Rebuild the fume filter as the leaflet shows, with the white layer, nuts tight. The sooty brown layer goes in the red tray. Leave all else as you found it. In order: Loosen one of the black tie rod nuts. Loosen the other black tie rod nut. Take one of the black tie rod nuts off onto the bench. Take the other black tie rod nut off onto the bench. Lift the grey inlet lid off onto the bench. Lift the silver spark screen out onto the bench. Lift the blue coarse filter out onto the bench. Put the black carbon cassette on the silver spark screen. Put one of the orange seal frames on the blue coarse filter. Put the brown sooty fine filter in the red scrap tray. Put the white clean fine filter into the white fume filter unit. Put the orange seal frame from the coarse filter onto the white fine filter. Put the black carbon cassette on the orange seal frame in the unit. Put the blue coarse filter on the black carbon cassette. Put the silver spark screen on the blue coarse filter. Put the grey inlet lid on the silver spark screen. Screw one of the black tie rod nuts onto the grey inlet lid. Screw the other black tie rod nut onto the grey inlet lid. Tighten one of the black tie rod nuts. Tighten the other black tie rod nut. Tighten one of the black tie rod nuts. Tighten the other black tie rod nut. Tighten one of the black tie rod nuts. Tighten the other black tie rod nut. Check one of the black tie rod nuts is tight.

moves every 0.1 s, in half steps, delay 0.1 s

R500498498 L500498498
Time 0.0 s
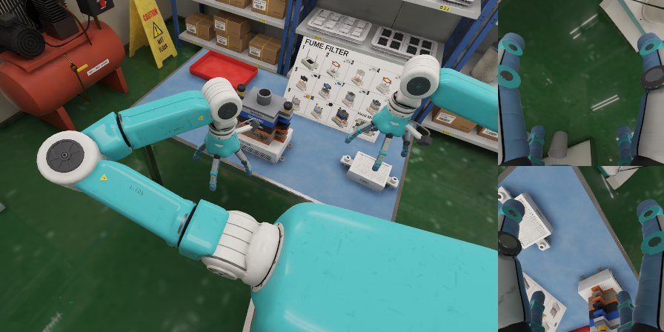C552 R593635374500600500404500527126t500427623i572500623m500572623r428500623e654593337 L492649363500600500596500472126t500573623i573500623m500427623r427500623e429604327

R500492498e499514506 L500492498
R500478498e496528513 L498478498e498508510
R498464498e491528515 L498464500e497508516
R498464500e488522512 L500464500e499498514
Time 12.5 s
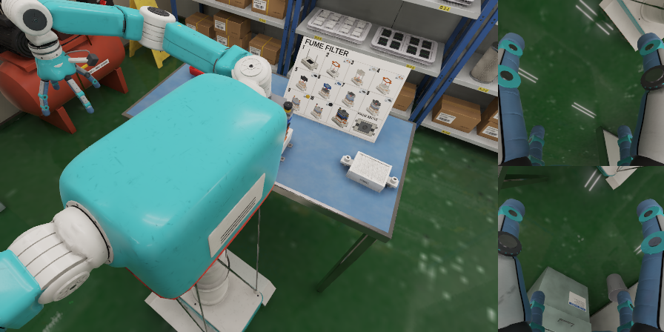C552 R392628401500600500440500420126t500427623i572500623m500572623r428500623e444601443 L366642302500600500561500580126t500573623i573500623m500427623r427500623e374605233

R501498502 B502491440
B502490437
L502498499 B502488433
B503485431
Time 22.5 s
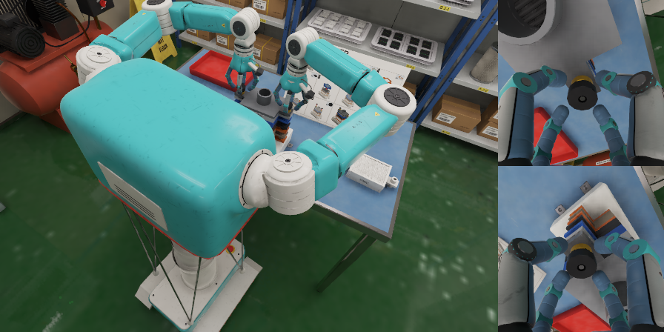C552 R543653431500600500407500536040t500473623i526500623m500527623r473500623e587605375 L503653452500600500470500405042t500528623i528500623m500472623r472500623e437610479

L499496498500612500500
L499498498500612500500
L499498498500612500500
L499498498500614500500
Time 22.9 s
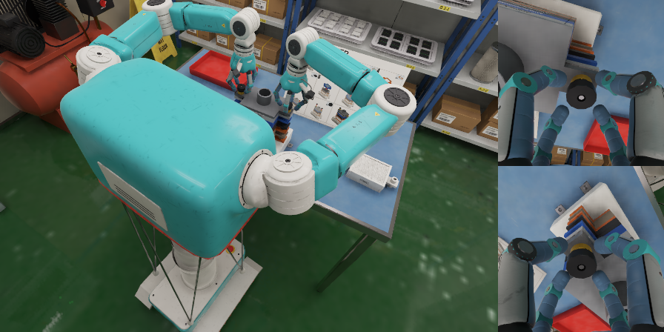C552 R543653431500600500407500536040t500473623i526500623m500527623r473500623e587605375 L503653452500600500409500458042t500528623i528500623m500472623r472500623e437610479

L499498498500606500500t500496500i497500500m500503500r505500500
L499498498500566500500t500489500i489500500m500511500r510500500
Lt500496499i494500499m500506499r507500498
Lt500498500i498500500m500502500r503500500
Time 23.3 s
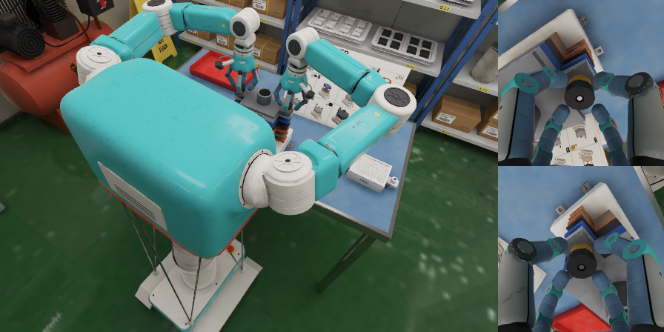C552 R543653431500600500407500536040t500473623i526500623m500527623r473500623e587605375 L503653452500600500403500526035t500524623i525500623m500475623r476500624e437611479

L499496498500500500500t500498500i499500500m500503500r502500500
Lt500493498i491500497m500508497r509500497
L499498498500492500500t500487494i482500492m500517492r518500491
L499498498500450500500
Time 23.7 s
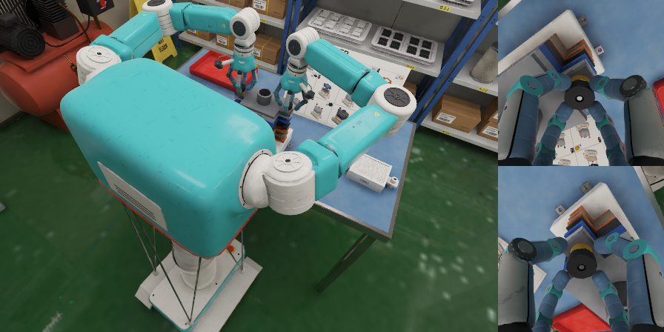C552 R543653431500600500407500536040t500473623i526500623m500527623r473500623e587605375 L503653452500600500404500527026t500520623i522500623m500481622r482500623e437611479

R499498498500508500500 L499496498500406500500r513500493
R499498498500546500500 L499496498500384500500t500490496m500513494r512500494
R499498498500588500500 L502496499500378500500
R499496498500608500500e501490497 L502496499500378500500t500488494i482500491m500515492r515500492
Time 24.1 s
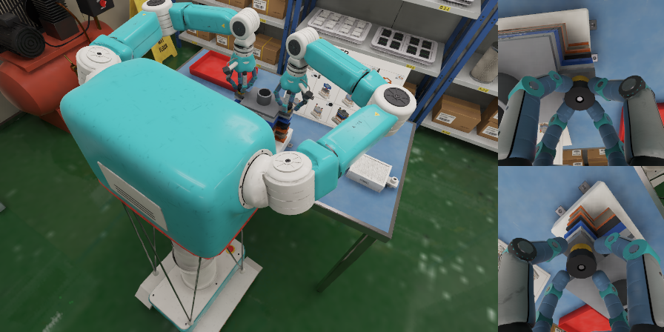C552 R543653431500600500413500549040t500473623i526500623m500527623r473500623e587605375 L503653452500600500404500471023t500519622i520500622m500482621r484500621e436610479

R499496498500612500500 L502496499500378500500t500486493i480500490m500517491r517500491
R502498499500612500500 L502496499500378500500t500485492i478500488m500519490r519500489
R502498499500614500500 L503496501503376501500
R500498500500614500500 L503494501503378501500
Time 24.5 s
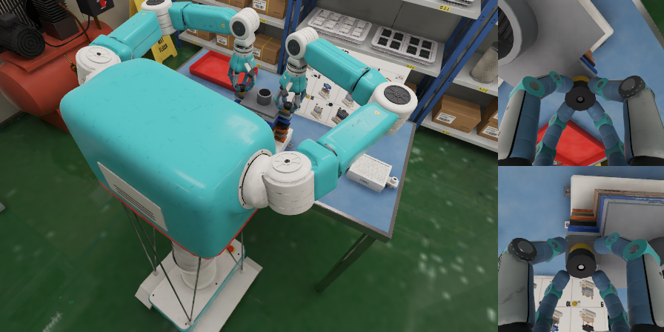C552 R543653431500600500475500597040t500473623i526500623m500527623r473500623e586604375 L503653452500600499463499407022t500518622i519500622m500483621r483500621e436610479

R499498498501614502500e502490496 L503494501502378499500r520500489
R499498498501612502500 L504496502502378499500
R502496499500612500500 L502496503500378500500
R500498500498614501500 L502496503500378500500
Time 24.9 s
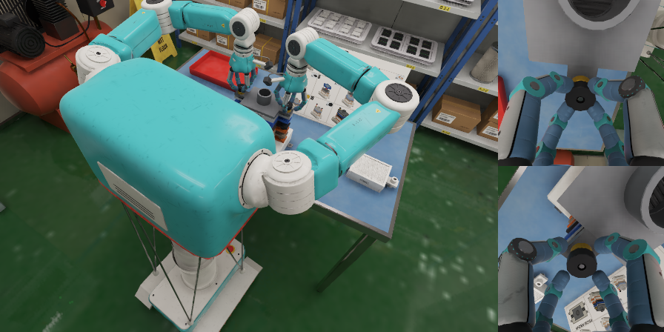C552 R543653431500600500555500583040t500473623i526500623m500527623r473500623e587602374 L503653451500600500549500413022t500518622i519500622m500483621r483500622e436609479

R500498500498612501500 L502496503502378499500
R499498498500614500500 L502494503503376501500
R500498500500614500500t500504500i496500500m500496500r504500500e499486498 L501496504501378502500
R500498500500612500500t500505500i495500500m500495500r505500500 L501496504500378500500
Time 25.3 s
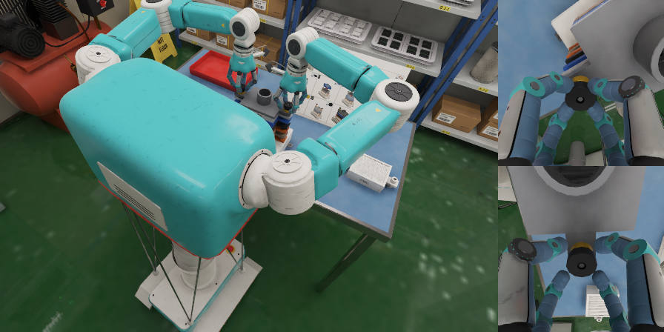C552 R543653431500600500599500515040t500473623i526500623m500527623r473500623e586602374 L503653451500600500599500485022t500518622i519500622m500482622r483500622e436608479

R500496500500604500500t500505500i495500500m500495500r505500500 L501494504502378499500
R497498499500566500500t500505500i495500500m500495500r505500500 L501496504503378501500
R499498498500526500500t500503500i495500500m500495500r505500500 L499496503501376502500
Rt500503499i496500499m500497499r503500499 L499494503500376500500
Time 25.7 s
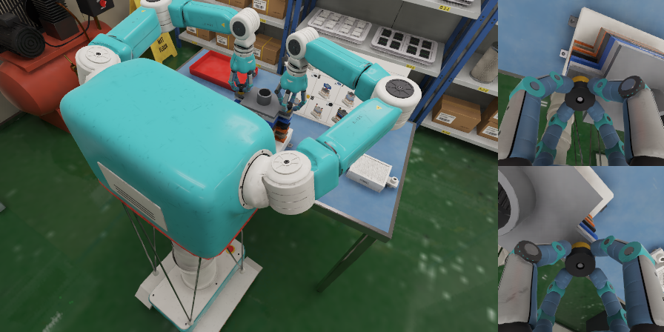C552 R543653431500600500585500448030t500478624i522500623m500522623r478500623e586599374 L503653451500600500574500567022t500518622i519500622m500482622r483500622e436607479

R500498500t500508496i489500495m500490495r510500495 L498496504500378500500
Rt500512493i483500491m500485491r516500491 L499496503501378502500
Rt500512494m500486492 L498494501501378502500t500489495i484500492m500515492r515500492
Rm500486493r516500492 L498494501501378502500t500496499i494500498m500506498r505500498
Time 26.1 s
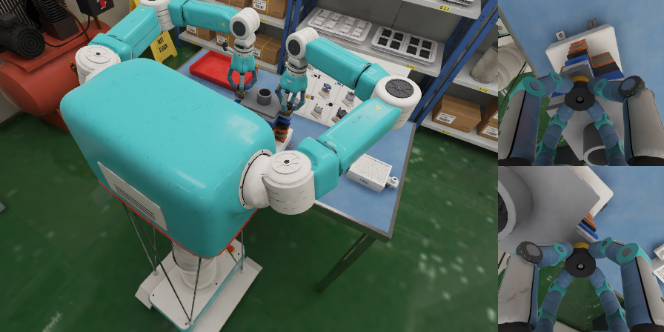C552 R543653431500600500584500446025t500480623i519500623m500518622r481500622e586600374 L503653451500600500494500600022t500518622i519500622m500482622r484500622e436606479

Rt500513494i482500491m500484492r518500491 L498496501500386500500t500501500i501500500m500499500r499500500
Rt500514493i480500489m500481490r520500489 L498496501500426500500t500502500i502500500m500498500r498500500
Rt500510495i486500493m500487494r514500493 L497496499500472500500t500503500i502500500m500497500r497500500
Lt500504500i503500500m500496500r496500500
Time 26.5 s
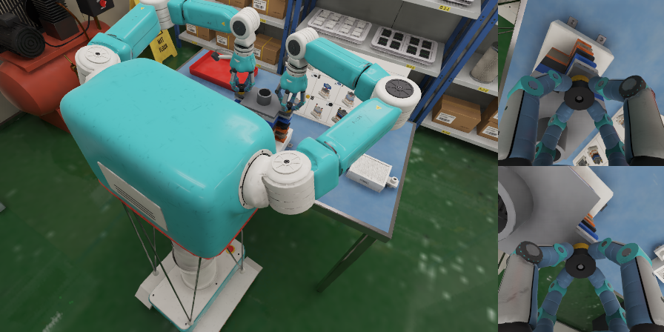C552 R543653431500600500584500446024t500481622i519500622m500518622r482500622e586600374 L503653452500600500427500568026t500520622i522500623m500480622r482500622e436605479

Rt500511495i485500492m500486493r515500492 Lr496500500
Rt500510495i486500493m500487494r514500493 Lr495500500
Rt500511495i485500492m500486493r515500492 Lt500502500i502500500m500497500r496500501
Rt500513494i482500491m500484492r518500491 L501496497t500503500i502500500r496500501
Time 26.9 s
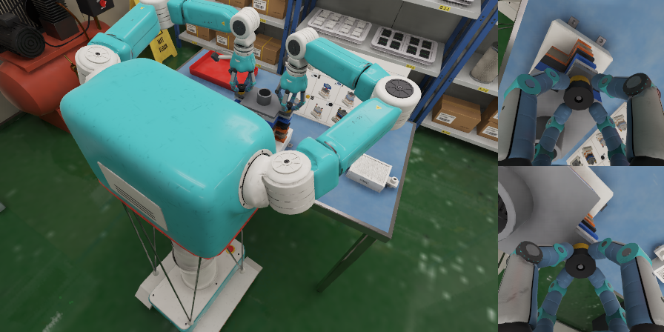C552 R543653431500600500584500446024t500481622i519500622m500518622r481500622e586600374 L503653452500600500426500567033t500523622i524500623m500476622r478500622e436604479

Rt500514493i480500489m500481490r520500489 L499496496m500498501
Rt500515492i479500488r521500488 Lt500502501
Lm500499501
hold
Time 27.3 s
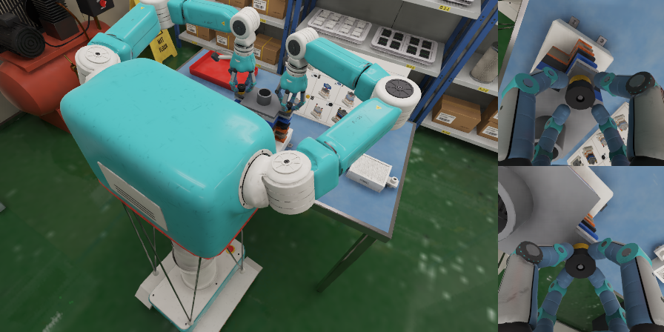C552 R543653431500600500584500446024t500481622i518500622m500518622r482500622e586600374 L503653451500600500426500567039t500526623i526500623m500474623r474500623e436604479

Lr499500500
R499496498502474499500 L499496498500526500500
R499494498502426499500 L499496498500574500500
R499494498500390500500 L499498498500608500500
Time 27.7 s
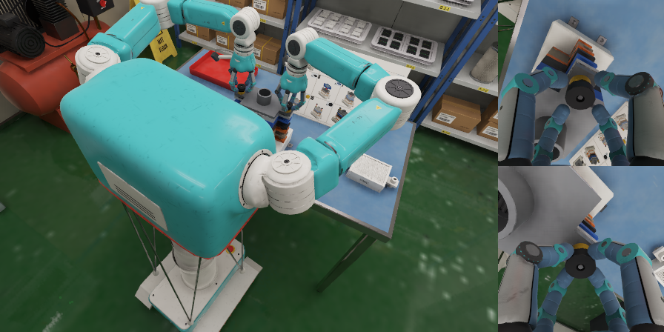C552 R543653431500600500588500452023t500481622i518500622m500518622r482500622e586600374 L503653452500600500431500572040t500527623i526500623m500473623r474500623e436604479

R499496498500378500500t500510495i486499493m500488494r514499493 L499498498502620499500
R499494498500378500500 L499498498502622499500
R499494498500378500500e500500500 L499498498500624500500
R499496498500380500500 L499498498500622500500
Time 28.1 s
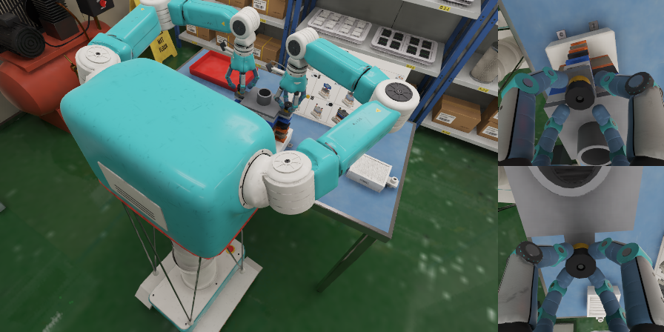C552 R543653431500600500594500534024t500481622i519500622m500518622r482500622e586602374 L503653452500600500507500600040t500527623i526500623m500473623r473500623e436606479

R499496498502378499500 L499496498499622498500
R499496498502378499500 L498496497500622500500
R499496498500378500500 L499498498500622500500
R501496497500378500500 L499498498500620500500
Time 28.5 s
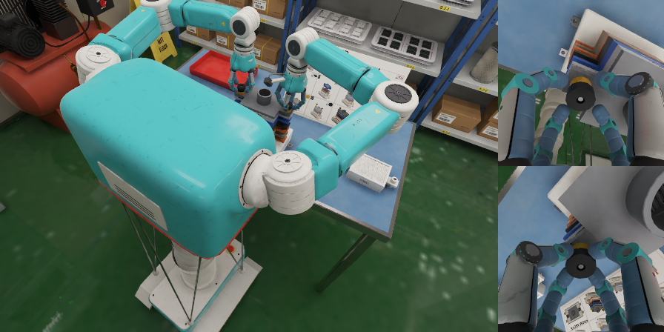C552 R543653431500600500532500595024t500481622i519500622m500518622r482500622e587603374 L503653452500600500583500556040t500527623i526500623m500473623r473500623e436607479

R499496496502378499500e500500500 L499496498499622498500
R499496496502378499500 L498496497499622498500
R501494497499378498500t500511495i482499491m500485493r516499492 L499498496502622499500
R501496497499378498500t500513494i480499489m500482491r518499490 L501498497502622499500
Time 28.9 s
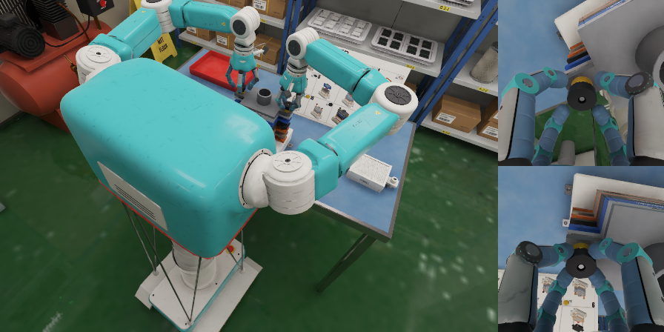C552 R543653431500600501447499585024t500481622i519500622m500518622r482500622e587604374 L503653452500600500596500471040t500527623i526500623m500473623r473500623e436608479

R501496497502378499500t500515493i478499488m500480490r520499489 L499496498500622500500
R501494497502378499500 L499496498500620500500
R501494497500378500500t500514493e500498500 L499498498500622500500
R501496497500378500500m500480489 L499498498500622500500
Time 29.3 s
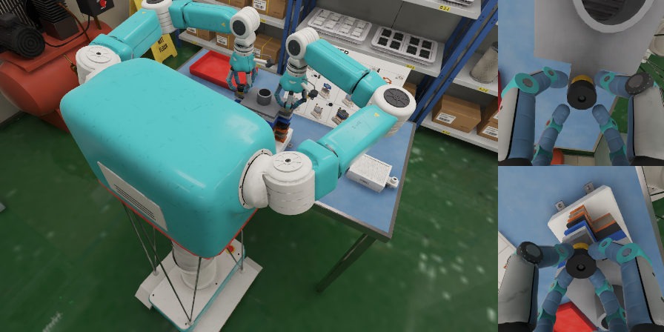C552 R543653431500600500401500510023t500482622i518500622m500518622r482500622e586606375 L503652452500600500537500407040t500527623i526500623m500473623r473500623e437609479

R501496497502378499500 L499496498500622500500
R501496497502378499500 L499496498500622500500
R501496497502378499500 L499498498500620500500
R501496497502378499500 L501498497500622500500
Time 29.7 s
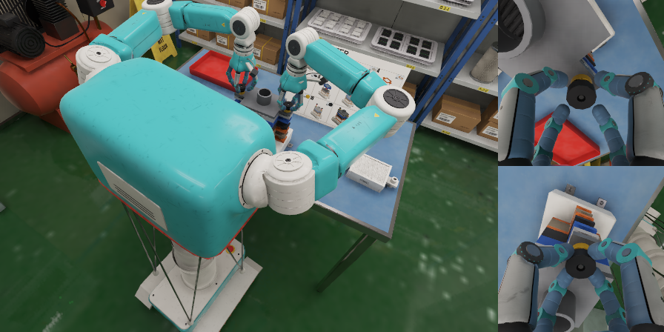C552 R543653431500600500430500429023t500481622i518500622m500518622r482500622e586607375 L503653452500600500450500413040t500527623i526500623m500473623r473500623e437609479

R501496497502378499500e500498500 L501496497500622500500
R501496497499378498500t500507497i489500495m500490496r511500496 L499496498500622500500t500494500i496500501m500506500r508500501
R501494497499378498500t500501500i499500500m500500501r501500500 L499498498500622500500r509500501
R501496497500406500500t500499500i501500500m500502500r499500500 L499498498500594500500t500494500i495500500m500506500r505500500
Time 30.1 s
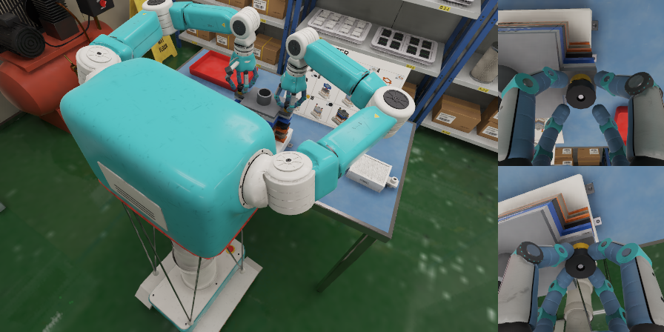C552 R543653431500600500512500401024t500481622i518500622m500518622r481500622e586607375 L503652452500600500401500485038t500526623i526500623m500474623r474500623e437610479

R501496497500454500500t500498500i502500500m500503500r498500500 L499498498500544500500t500495500i494500500m500506500r505500500
R499498498500516500500t500497499i503500499m500503499r497500499 L499498498500484500500t500497499i495500498m500504498r505500498
R499498498500574500500t500497499i503500499m500504499r497500499 L499498498500428500500t500491496i487500494m500513494r514500494
R499498498500608500500i503500500m500503500 L499496498500392500500t500486492i479500489m500520489r521500488
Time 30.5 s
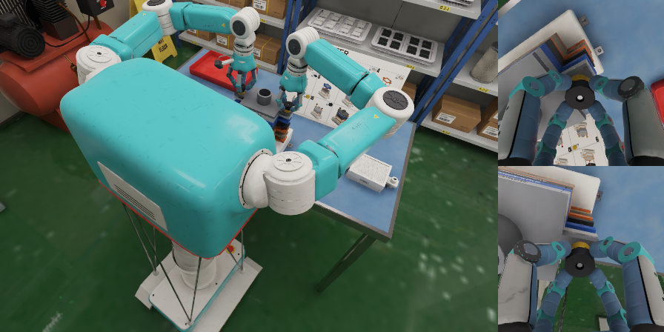C552 R543653431500600499546499411030t500478623i521500622m500521622r478500623e586608375 L503653452500600500402500520027t500520624i521500624m500480624r481500624e437610479

R499496498500618500500t500498501i504500501m500503501r497500501e500492500 L499496498500380500500t500485492i479500489m500520489r521500488
R497496499500620500500t500498501m500503501r497500501 L501496497500380500500t500485492i478500488m500521488r522500487
R499496498500622500500i503500501 L501494497500378500500t500485492r522500487
R499498498500622500500 L502494499500378500500
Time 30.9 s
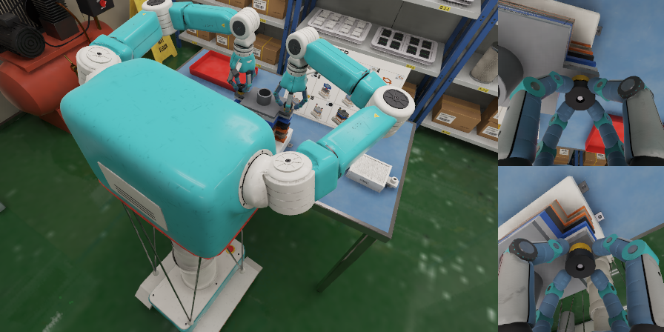C552 R543653431500600500465500406036t500475623i525500623m500524622r475500622e586607375 L503653452500600500419500441022t500518622i519500622m500482622r483500622e437610479

R501498497500622500500t500499500 L502494499502378499500r523500487
R499498498500622500500m500501500e502490499 L502494499502378499500
R499498498500622500500 L502494499500378500500
R499496498500622500500 L502494499500378500500
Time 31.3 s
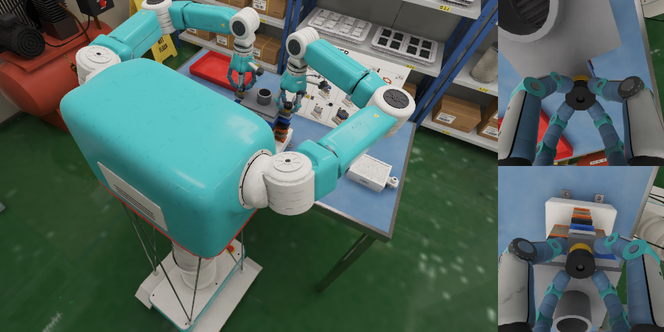C552 R543653431500600500405500469039t500474623i526500623m500526623r474500623e586606375 L503653451500600500496500400022t500518622i519500622m500482622r483500622e436609479

R501498497500622500500 L501494502502378499500
R502498499500622500500r499500500 L501494502502378499500
R500498500500620500500e501492497 L501494502500378500500
R500496500501622502500 L501494502500376500500
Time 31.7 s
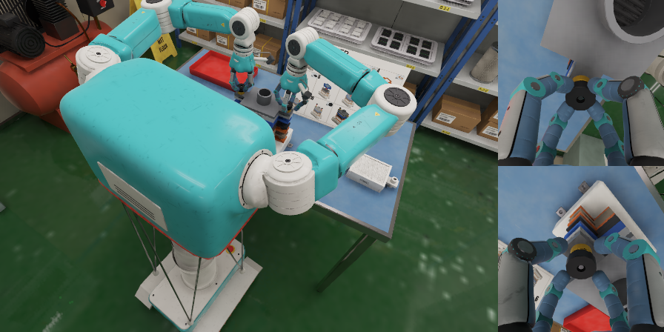C552 R543653431500600500417500555039t500473623i526500623m500526623r474500623e586605375 L503653451500600500575500434022t500518622i519500622m500482622r483500623e436608479

R499496498501622502500 L501494502501378502500
R499496498498622501500 L501494502501378502500
R497498499498622501500 L499494503501378502500
R498498501500620500500e498492501 L499494503502378499500
